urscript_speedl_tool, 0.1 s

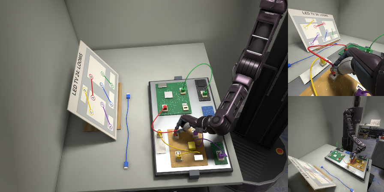R 83 940 560, -60 78 -18, -39 -9 92, 0, tips 13 33 105, 14 43 105, 6 38 53, -9 36 47, -19 35 43. Base. Camera 1040, -5 78 63, 100 6 0

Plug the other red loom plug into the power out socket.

speedl(in_tool([0.003, -0.002, 0.002, -0.08, -0.02, 0.13]), a=5)
rq_move(255)
set_thumb([-0.010, -0.040, 0.020])
set_index([-0.010, 0.040, 0.020])
set_middle([0.000, 0.000, 0.000])
set_ring([0.000, 0.000, 0.000])
set_little([0.000, 0.000, 0.000])
set_base([0.000, 0.000, 0.00])
